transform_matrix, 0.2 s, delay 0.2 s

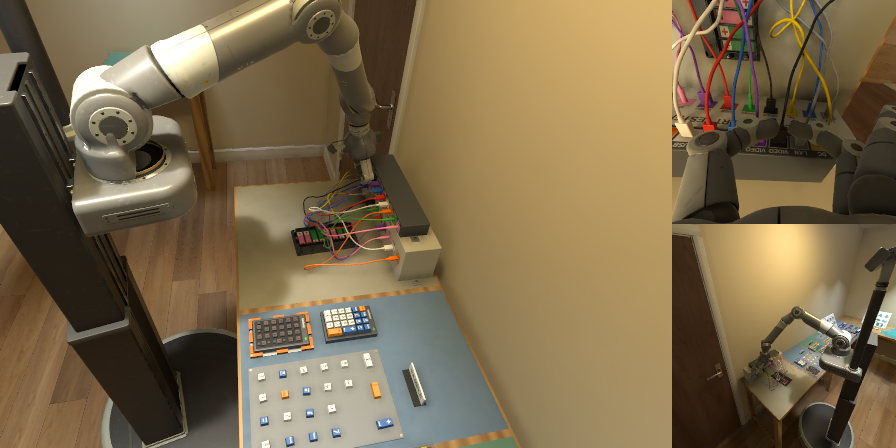R 683 193 960, 18 1 -98, 11 99 3, 11, tips 0 -18 158, 30 124 158, 0 16 160, -30 124 158. Base. Camera 149 -727 1716, 33 66 -68, 92 -39 7
matrix: -0.978 0.114 0.177 0.683 0.117 0.993 0.009 0.193 -0.174 0.030 -0.984 0.960; gripper: 0.011; thumb: 0.000 -0.018 0.158; index: 0.030 0.124 0.158; middle: 0.000 0.016 0.160; ring: -0.030 0.124 0.158
base: 0.000 0.000 0.000

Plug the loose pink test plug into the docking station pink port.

matrix: -0.977 0.113 0.179 0.686 0.116 0.993 0.008 0.192 -0.177 0.028 -0.984 0.950; thumb: 0.000 -0.019 0.158; index: 0.030 0.124 0.157; ring: -0.030 0.126 0.156
